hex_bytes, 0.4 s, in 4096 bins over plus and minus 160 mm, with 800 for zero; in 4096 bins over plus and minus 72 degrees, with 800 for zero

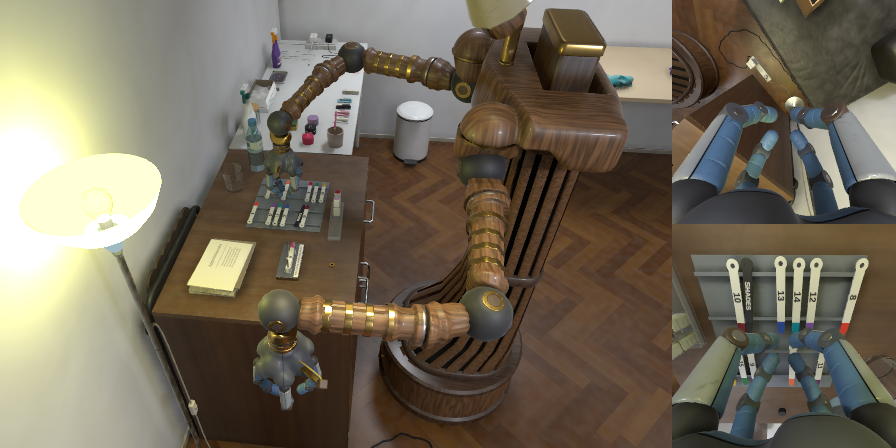R -187 1137 1453, 0 100 -1, -63 1 78, 26, tips 0 -23 178, 23 0 178, 0 22 178, -23 0 178. L -108 1044 602, 0 100 0, 3 0 -100, 33, tips 0 26 179, 26 0 179, 0 -26 178, -27 0 179. Base. Camera 2062, 0 67 74, 100 0 0

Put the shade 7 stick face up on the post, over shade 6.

634AD68887F180380DDAB8007E581181F80081580082880C7DF800818800800800800800800D4D800800800800800800800800800800800800800800800
